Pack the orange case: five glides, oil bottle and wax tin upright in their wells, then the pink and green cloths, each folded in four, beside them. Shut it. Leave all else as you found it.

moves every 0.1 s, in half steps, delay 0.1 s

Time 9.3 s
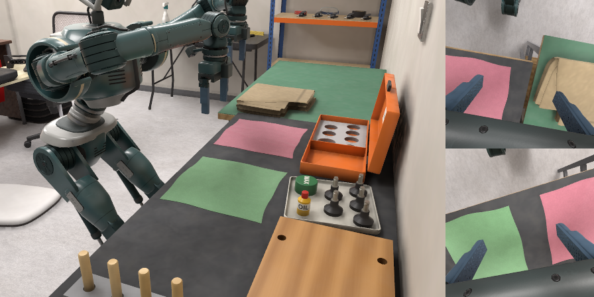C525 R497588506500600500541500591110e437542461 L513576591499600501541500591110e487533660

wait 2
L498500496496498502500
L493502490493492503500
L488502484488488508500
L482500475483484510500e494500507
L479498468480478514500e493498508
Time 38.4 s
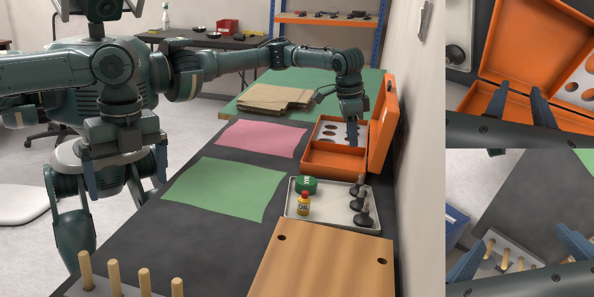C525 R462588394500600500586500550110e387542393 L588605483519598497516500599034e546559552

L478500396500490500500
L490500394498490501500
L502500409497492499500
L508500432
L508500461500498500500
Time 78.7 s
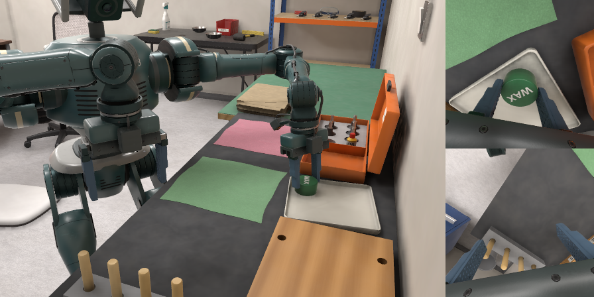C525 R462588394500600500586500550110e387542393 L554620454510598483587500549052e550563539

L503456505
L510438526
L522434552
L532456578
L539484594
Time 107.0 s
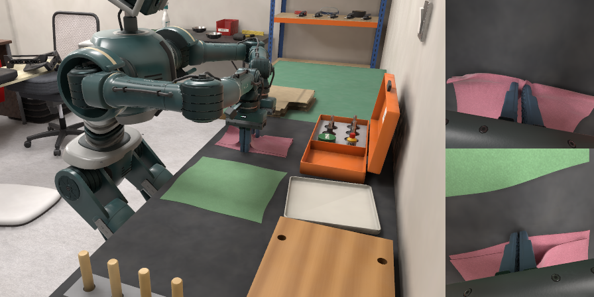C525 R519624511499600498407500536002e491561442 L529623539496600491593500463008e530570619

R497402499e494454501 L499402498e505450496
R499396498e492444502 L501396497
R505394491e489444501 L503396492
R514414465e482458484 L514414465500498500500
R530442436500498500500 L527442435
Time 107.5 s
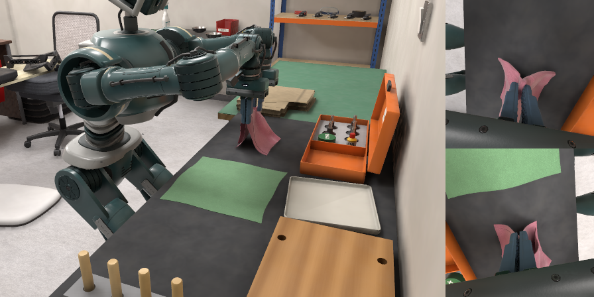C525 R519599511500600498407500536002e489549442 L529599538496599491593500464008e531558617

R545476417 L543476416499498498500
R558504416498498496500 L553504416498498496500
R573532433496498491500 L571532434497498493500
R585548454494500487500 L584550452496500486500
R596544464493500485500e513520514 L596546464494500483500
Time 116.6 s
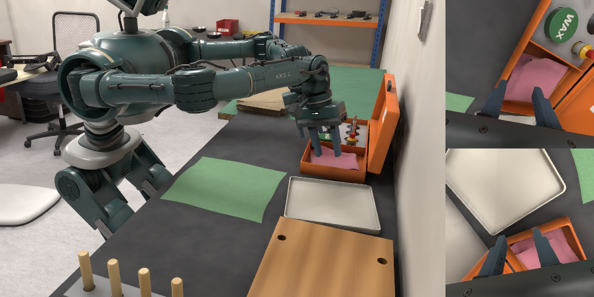C525 R567606466524596485426528561040e488555438 L563606500527595486596472497040e539560582

R453500471509538505500 L400500489499464512500
R452502474509538505500 L403502486501464511500e497490466
R456504476509536505500 L407504481500464509500
R460504481509536505500 L409504476498464510500
R465504486509536505500 L413506474498462510500
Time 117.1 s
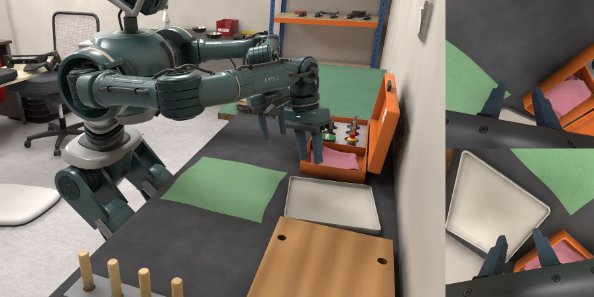C525 R555607458516598485451521585040e482555428 L536606496522597493594481529040e538558575

R465504487508536503500e484496481 L416506471498462510500
R466506489508536503500 L417506468498464510500
R466506489509536505500 L416508466499464512500
R467506491509536505500 L418508465499464512500
R467506491509536505500 L418508465498464510500
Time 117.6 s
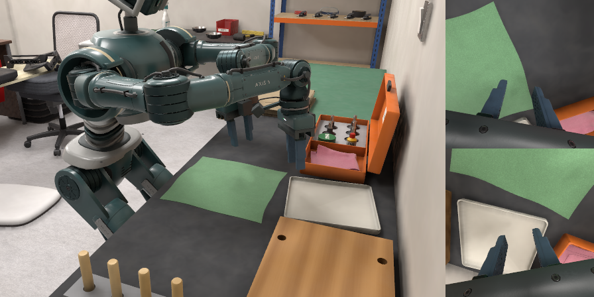C525 R546608455508599489482512598040e477556422 L514608488514599498580490560040e535560560

R465506492509536505500 L419508467498464510500e475500441
R465506492509536505500e476504478 L418508465498464510500e475502446
R465506492508536503500e474500477 L418506465498464510500
R465506492508536503500 L418506465498464510500
R466506494509536505500 L419508467498464510500
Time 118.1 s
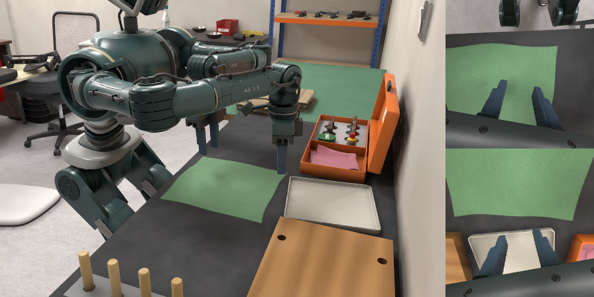C525 R535610453502600495519504598040e470557416 L489610478505600501553497585040e526562541

R471504494509532505500 L431506470499470507500
R478504495505524502500 L448504478498478505500
R486502498503514501500 L469502486498486505500
L487500495499494503500
L497500499
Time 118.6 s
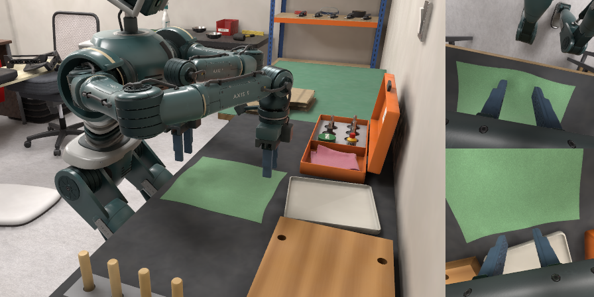C525 R530611452500600499537501593040e466559413 L477611473500600500537500593040e521563534

hold
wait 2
R498520496 L501520497
R499542494 L504540494
R498554492 L503550492
R499552494500502500500 L502550495
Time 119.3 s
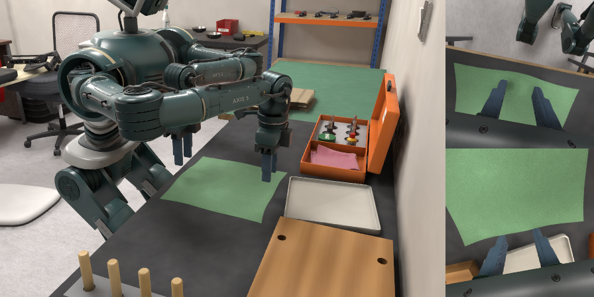C525 R530615452500600500537501593040e465561412 L477615473500600500537500593040e521565533

R498546496 L501544497
R500536500 L502536499
R500520500 L502520499
hold
R500502500 L500506500
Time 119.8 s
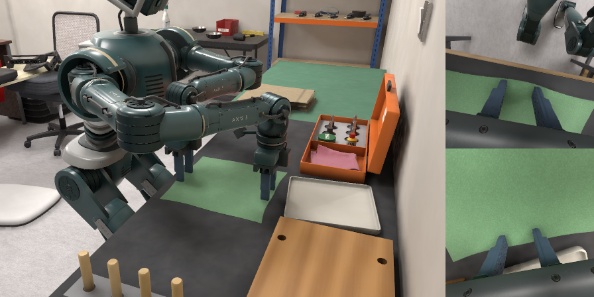C525 R530625451500600499538501593040e465566412 L478625472500600500537500593040e520570533

hold
hold
R500504500
R500508500
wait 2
R500506500503502501490 L500506500500502500490
R500506500503502501490e499498498 L500506500500504500490
R500506500500504500490e497494499 L500506500500504500490
R501506502500504500490 L500506500500504500490
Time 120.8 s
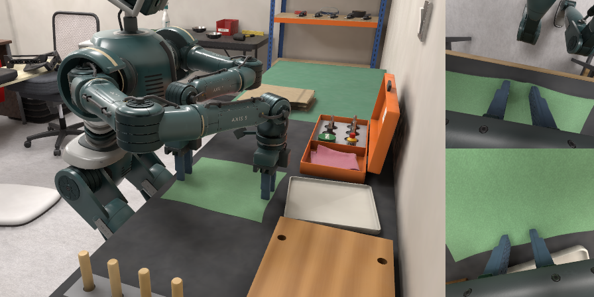C525 R530625450500600500539500592030e465565412 L477625472500600500539500592031e520570533

R501506502502500499490 L501506502500502500490
R500506500503498501490 L500506500502498499490
R500506500501496502490 L500506500502496499490
R501506502500496500494 L500506500500496500490
R501506502500496500494 L501506502500496500494
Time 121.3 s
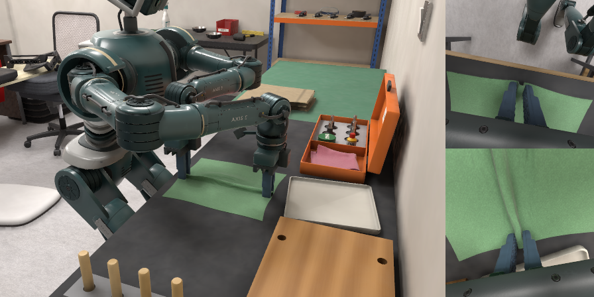C525 R530625451500600500538501592009e465565412 L477625472500600500538500592011e520570533

R500506500500496500500 L501506502500496500495
hold
hold
R500486500 L501486502
R500464500 L501462502
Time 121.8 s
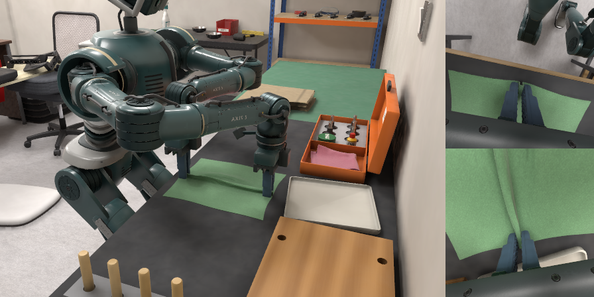C525 R530625451500600499537501593008e465565412 L477625472500600500536500593008e520570533

R500428500 L500428500e501460497
R498404501e497476499 L500404500e496446497
R501392502e501452506 L501394502e496426500
R502396504501498502500e502444510 L500396504e492406506
R502408510 L502410510e494410516
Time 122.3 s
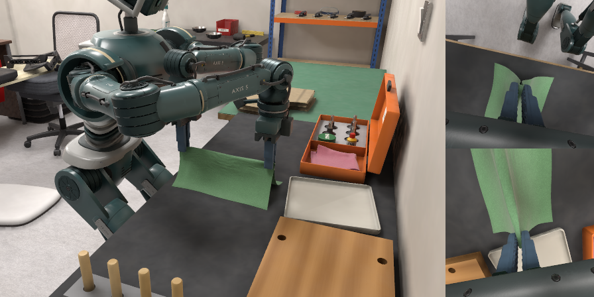C525 R530603451500600500536500593008e465557412 L478602472500600500536500593008e520559533

R507436519 L507436519e500442520
R519486546 L518486544e525486539
R529530572 L529530572
R534554583 L535552585
R533558581 L533556581
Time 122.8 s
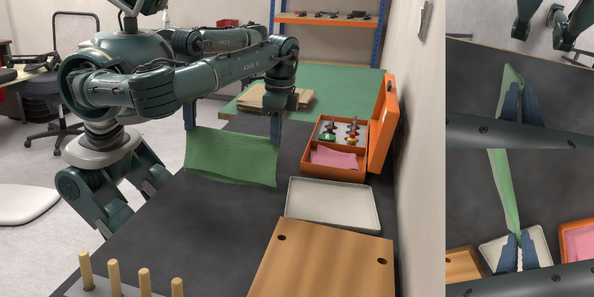C525 R534597463499600500536501593008e472551419 L482596484500600499536500593008e525548542

R529562577 L529562577
R529568572e541524545 L528568571
R526572565 L526570565
R523572558 L523570558
R520568548 L520568548
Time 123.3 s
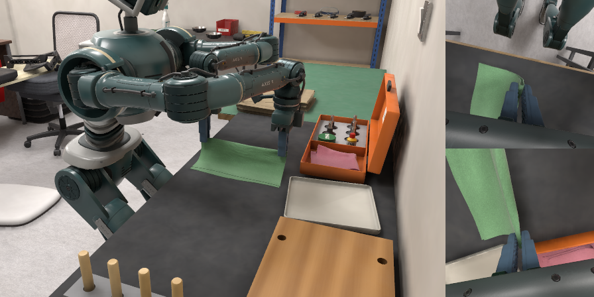C525 R542615482499600499536501593008e485558431 L490614503500600499536500593008e535558561

R516560539502500499518 L516560539502500499518
R508536523 L508536523
R503512507
L500500500
R500496500 L500496500
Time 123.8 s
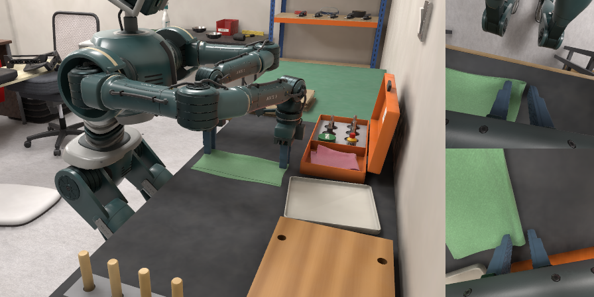C525 R545625489500600500536500593026e489565438 L493624510500600500536500593026e538564570

R500478500 L503476501
R498456496500500500514 L503456501500502500514
R490448487500490500500 L507452501500510500500
R477456475498478501500e480472472 L513460500498522501500
R470470463498470501500e473476462 L517474499497530499500
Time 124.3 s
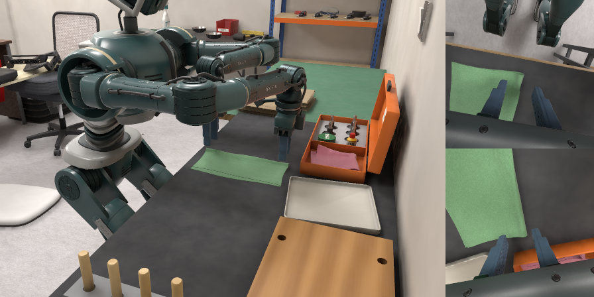C525 R544616487500600500531500595040e488561437 L494615510500600500541500591040e538561571

R465484459500466500500 L517484499497536499500
R464492455500462500500 L518490501499538498500
R464492455498462501500 L518492501499538498500e502496514
R464492455498462501500 L518494501497538499500e500494515
R463492458500464500500 L520494500497538499500
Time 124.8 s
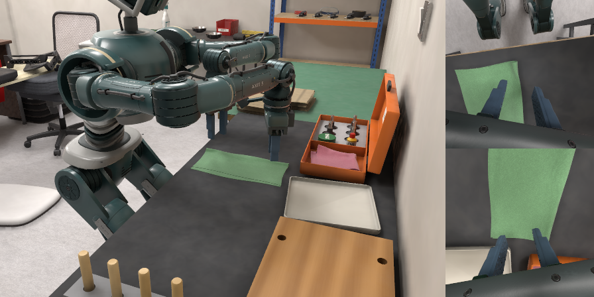C525 R534612476500600499498501600040e480558425 L499612510501600497569501572040e538559574

R463492458501464502500 L522496499497538499500
R463492462498462501500 L522496496497538499500
R462494471498462501500 L522496494499538498500
R463496482498464501500 L521496493499538498500
R467498491501464502500 L523498492497538499500
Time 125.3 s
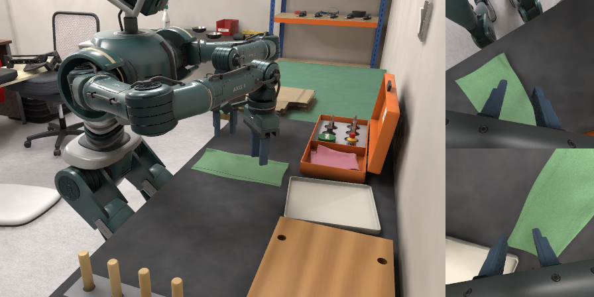C525 R524610466499600499464501593040e470558416 L504610509500600495590502544040e538559578

R475500498501462502500 L523498492497538499500
R478500504498462501500e489498492 L522500490497538499500
R477502506498464501500e494494496 L524500489497538499500
R476502509500464500500 L525502488497536499500
R476502511500462500500 L525502486497536499500
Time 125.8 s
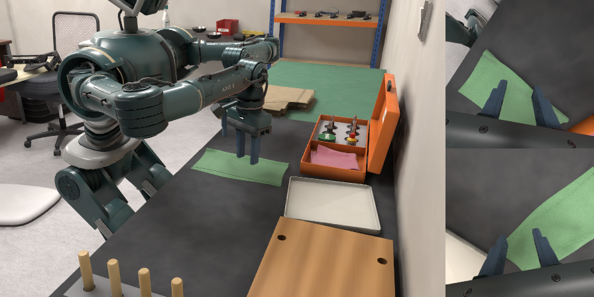C525 R517610467499600499434500575040e466558413 L511610506499600493600502509040e539561580

R475502514500462500500 L524502485497538499500
R474502516498464501500 L524502485497538499500
R474502516498464501500 L524502485499538498500
R476502515500466500500 L524502485499536498500
R481502511501472502500 L518500487497530499500
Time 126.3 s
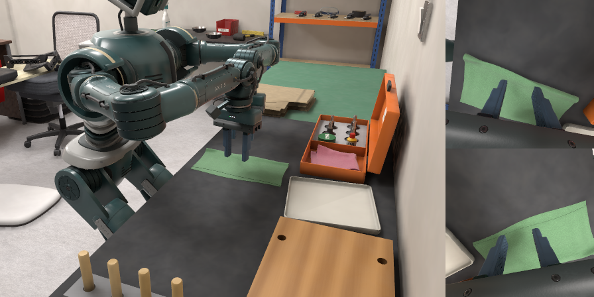C525 R510610471499600498412501548040e465559412 L517611502497600492597501475040e539563579

R488502508501480502500 L514500491497520499500
L507500497499510498500
R498500501500498500500
hold
hold
R499520498 L497520493
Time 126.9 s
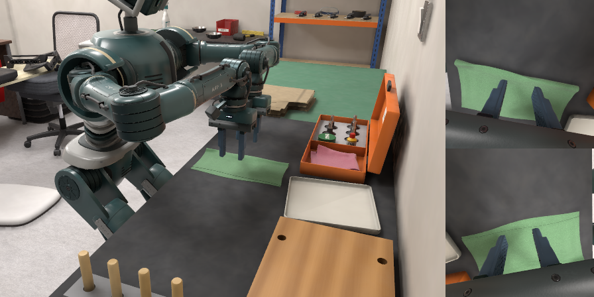C525 R508611472499600498407500537040e464560412 L520611501496600491593500463040e539564578

R497542495 L491540486
R498554492e493518494 L491552486e498522486
R499554494 L495550489e499520494
R499546498 L497544493e499522498
R499538498 L498536496e499518498
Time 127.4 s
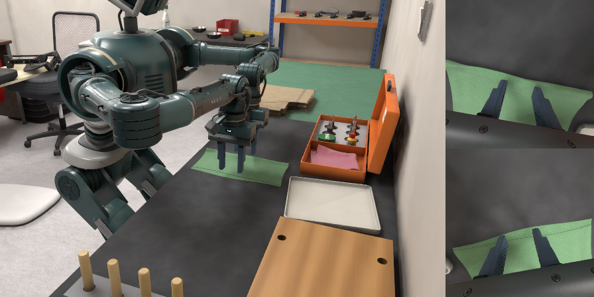C525 R508621471499600498407500537040e463563411 L518620498497600491593500463040e538568576

R500520500 L500522500e499512498
R500508500 L499514503501500502500e500504500
Le500500500
hold
R500506500500500500490 L501508502500500500490
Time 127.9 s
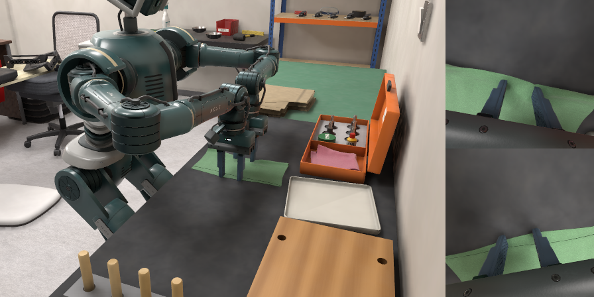C525 R507625471499600498407500537040e463566411 L518624498497600491593500463040e538570575

R500506500500502500490 L501506502500502500490
R500506500500504500490 L501506502500502500490
R502504499500504500490 L501506502501504502500
R502504499498504501490
R501504497498502501490
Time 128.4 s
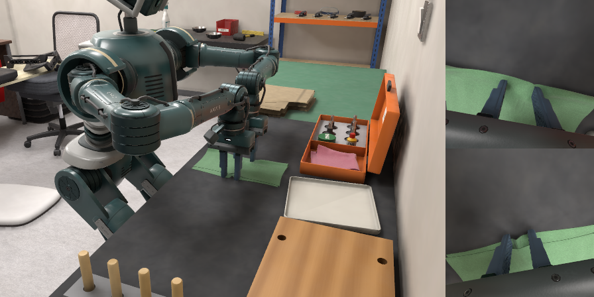C525 R507625471499600499408500539022e463566411 L518624498496599490592500461040e538570575

R499504498500498500490 L498506501500498500490
R499506498500496500494 L500506500500496500490
R500506500500496500494 L501506502500496500490
R498506501498496501500 L503506501500496500490
R497504499499496503500 L503506501502496499493
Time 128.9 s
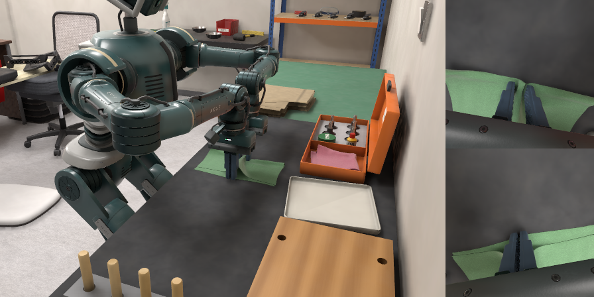C525 R508625471500600498407500538003e463566411 L518624498496599490593500462015e538570576

L500506500503498501494
L500506500
L501506502500500500500
hold
hold
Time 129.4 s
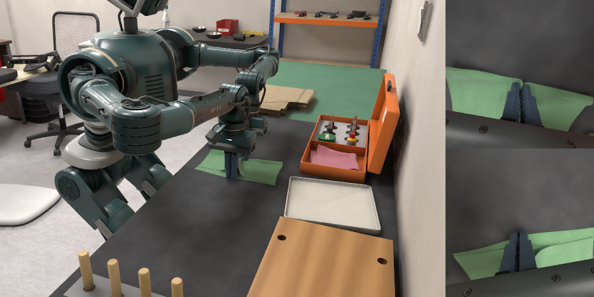C525 R508625471499600498407500536003e463566411 L518624498496600491593500464004e538570575

R496484500 L500486500
R496460500 L500462500
R500428500 L500428500
R501406502 L501406502
R501396502 L501396502
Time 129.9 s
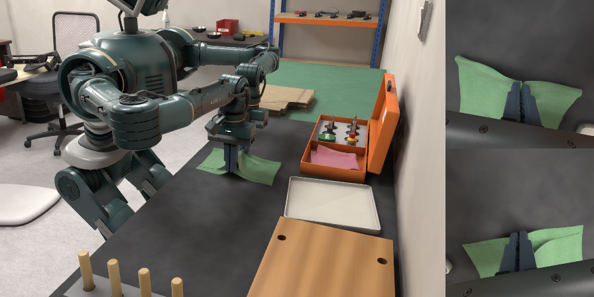C525 R507617471499600498407500536002e463562411 L518617498496600491593500464004e538566575

R503398505e505446511 L504398505
R521414526500498500500 L521414526
R541436549 L539436550500498500500
R556464569 L554464570
R564486576 L563486574e498500580
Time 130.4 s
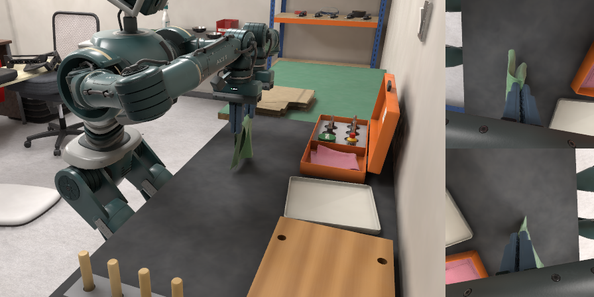C525 R512593476499600498407500536002e469550417 L522592503497600491593500464004e538555580

R572506570499498498500 L572506570499498498500
R579518556499498494500 L579518556498498496500
R585536522498500490500e534508544 L584536520498500492500
R590548489496500486500 L589546487496500486500
R596544469494500483500 L593542468495500485500
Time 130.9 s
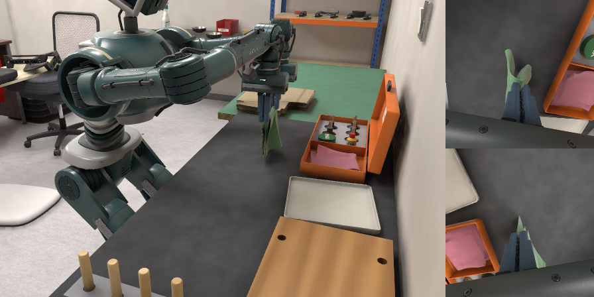C525 R532595491502600496406503535002e485549434 L542594518499599489594497465004e537558596

R602530464496500482500 L598528463494500483500
R603520461495500480500 L601518462493500481500e506502460
R604516458493500481500 L603514461493500481500e504500461
R604518458493500479500 L601516462493500479500e504500456
R600526460493500479500 L599524461493500479500
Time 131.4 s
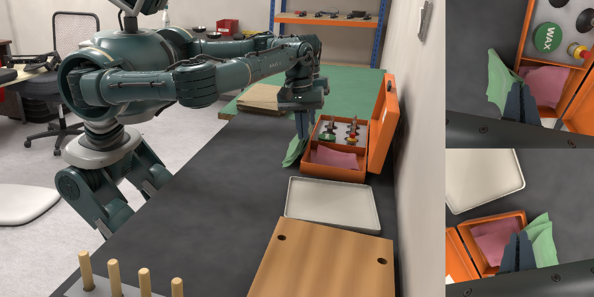C525 R558602482516598492408518534002e490553440 L568602509514598484592481466004e539561588

R590538465493500481500 L588534466493500481500
R576544469494500483500 L572544471495500485500
R555546477495500489500 L552546478495500489500
R538544482497500493500e511518524 L535540481
R527538487 L525534486
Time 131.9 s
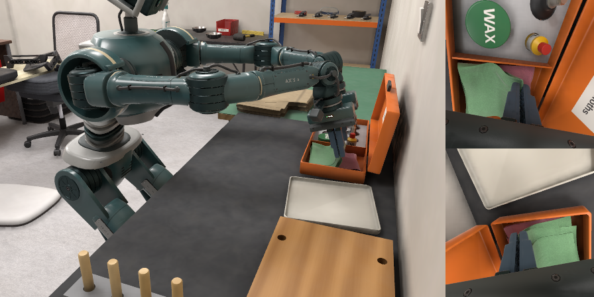C525 R579612474530595487411532533002e494560450 L590611501527594480588467467004e539566578

R520530491 L518528492
R509518496 L509518496
R504506498 L504506498
L499500498499498498500
hold
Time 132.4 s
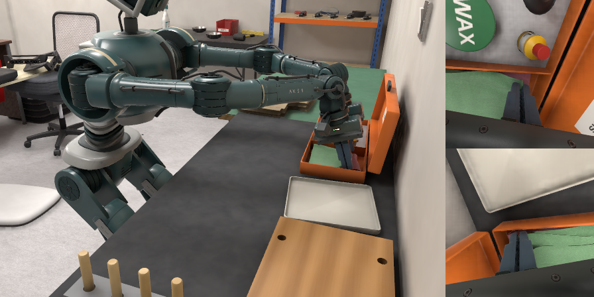C525 R584618472531594486412534533002e496563453 L594618499528594479588466467004e538569574

hold
R499500498500500500516 L500500500500500500515
hold
R500500500
hold
